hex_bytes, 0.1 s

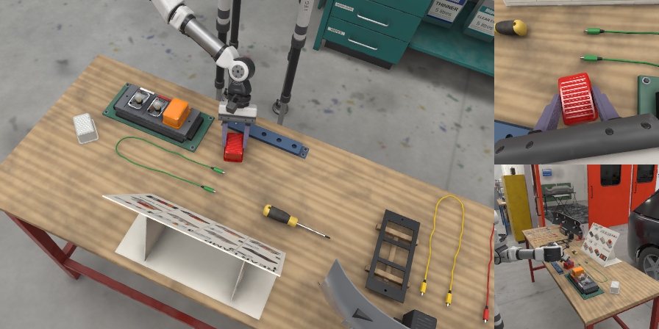R 48 1064 711, -4 81 -59, -100 0 6, 51. Base. Camera 1106, 7 86 51, 100 -8 0

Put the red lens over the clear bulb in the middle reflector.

8408207907EE8008198ED800800800
